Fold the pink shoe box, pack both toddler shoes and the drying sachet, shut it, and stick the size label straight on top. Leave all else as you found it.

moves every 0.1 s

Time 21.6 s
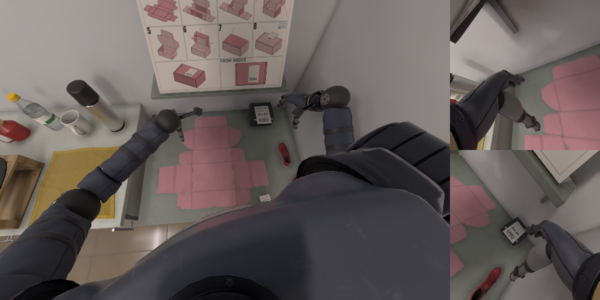C566 R565644353500600500459500591096t515488623i521606624m504606625r487607622l472604602e584623259 L449656346500600500541500409096t515512623i521394624m504394625r487393622l472396602e411607258 E475565

hold
R487499495500497500500 L498493492500504500500
R467498489501493501500 L494483480500510500500
R454497484501491501500 L490477471500514500500
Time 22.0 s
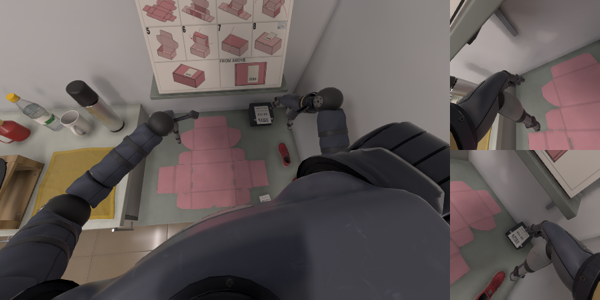C566 R555644350499600501453499588096t515488623i521606624m504606625r487607622l472604602e582624257 L447651340499600500532500405096t515512623i521394624m504394625r487393622l472396602e405607255 E475565

R450496482501490501500 L489475469500515500500
R450496482502489501500e485506496 L490475470500515499500
R451497484502489501500 L491475471499515499500
R453498485501490501500 L494482479499512500500
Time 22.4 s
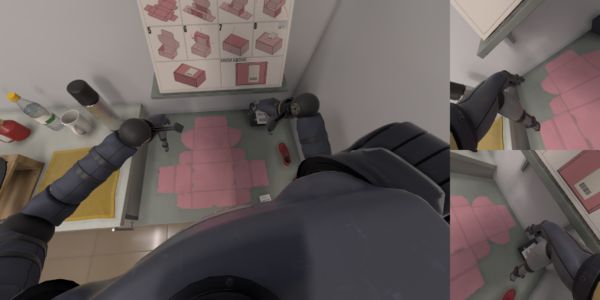C565 R534642343498600503439497579096t515488623i521606624m504606625r487607622l472604602e577626256 L444640328500600500510501401096t515512623i521394624m504394625r487393622l472396602e392602245 E475565

R453498484501490502500 L498492492
R452497484501490502500
R451497484501490502500e490503507
R452498484501489501500e495501511
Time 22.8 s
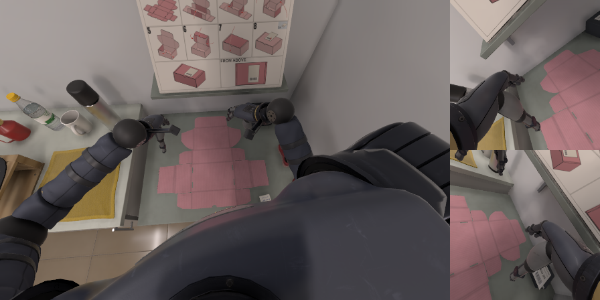C566 R512641336495600504428494569096t515488623i521606624m504606625r487607622l472604602e571628258 L443640327500600500507500400096t515512623i521394624m504394625r487393622l472396602e390600243 E475565

R452498483501489501500
R452497483501490502500e489502515
R452497483501490502500e490502518
R465498488501492501500e490501513
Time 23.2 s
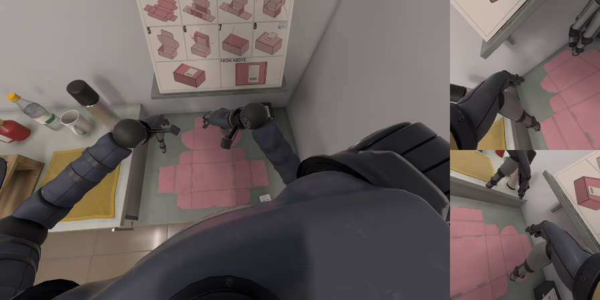C565 R491640329493600505418492556096t515488623i521606624m504606625r487607622l472604602e567629264 L443640327500600500507500400096t515512623i521394624m504394625r487393622l472396602e390600243 E475565

R485499495
hold
L501500499
hold
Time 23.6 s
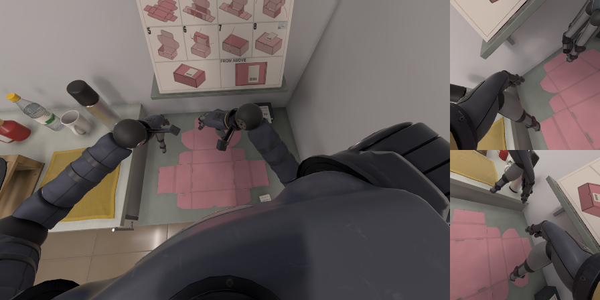C565 R489640328493600505417491555096t515488623i521606624m504606625r487607622l472604602e565629266 L443640327500600500507500400096t515512623i521394624m504394625r487393622l472396602e390600243 E475565

hold
B500500499
B500500493
B500500483
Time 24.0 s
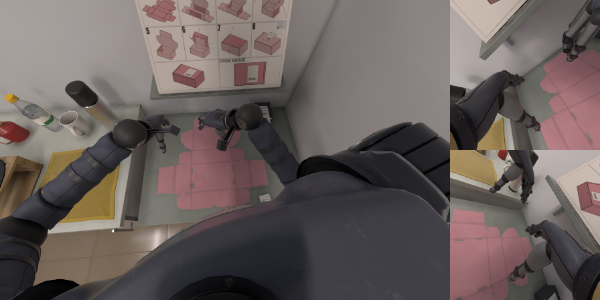C565 R490640328493600505417491555096t515488623i521606624m504606625r487607622l472604602e565629266 L444640327500600500508500400096t515512623i521394624m504394625r487393622l472396602e390600242 E476565

B500500471
L502500501 B500500460
R502500501 B500500451
B500500442
